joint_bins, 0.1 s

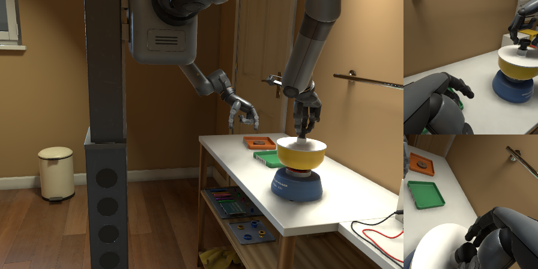R joints 92 58 -128 118 8 -27 101, 495 -63 981, 1 -1 -100, 79 61 0, 36, tips 17 20 123, 26 73 125, 6 73 124, -13 41 66. L joints 7 85 -63 123 6 -7 96, 388 190 929, -15 -52 -84, -98 17 7, 53, tips 17 1 124, 28 -93 125, 6 -44 75, -13 -40 67. Torso joints 803. Base. Camera -82 -1092 1248, 23 94 -25, 97 -22 3

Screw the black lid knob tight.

130 125 126 112 120 169 105 96 128 128 128 128 128 128 128 128 128 128 128 128 128 128 128 128 128 128 128 140 128 128 128 128 128 128 128 128 128 128 128 128 128 128 128 128
